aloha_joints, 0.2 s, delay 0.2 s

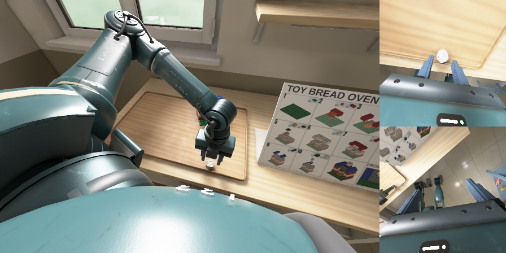R joints -21 137 35 106 -47 83 -143, 396 -264 329, 0 0 -100, 0 -100 0, 110. L joints 104 42 -122 129 -96 65 108, 326 150 57, -1 -1 -100, 37 -93 1, 44. Torso joints 369. Base. Head 40 48. Camera 90 51 496, 52 43 -74, 64 -77 0
[1.807, 0.725, -2.136, 2.252, -1.683, 1.135, 1.879, 0.40, -0.360, 2.392, 0.614, 1.855, -0.816, 1.455, -2.498, 1.00, 0.369, 0.000, 0.000, 0.000, 0.697, 0.833]

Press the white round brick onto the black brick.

[1.779, 0.718, -2.149, 2.237, -1.715, 1.120, 1.878, 0.40, -0.360, 2.393, 0.614, 1.855, -0.816, 1.455, -2.498, 1.00, 0.369, 0.000, 0.000, 0.000, 0.697, 0.833]
